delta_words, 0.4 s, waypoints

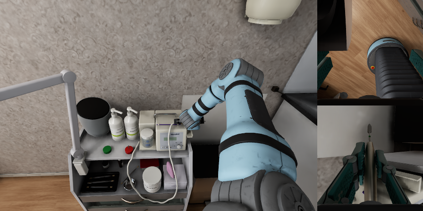R 195 542 594, 34 67 66, 4 69 -72, 17. L -534 458 119, 0 100 0, 68 0 73, 120. Camera 1442, 0 59 81, 100 0 0

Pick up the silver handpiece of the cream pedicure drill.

R left 2 up 21 near 7 tipaway 4 cw 6 tipleft 8 close 17 L near 1
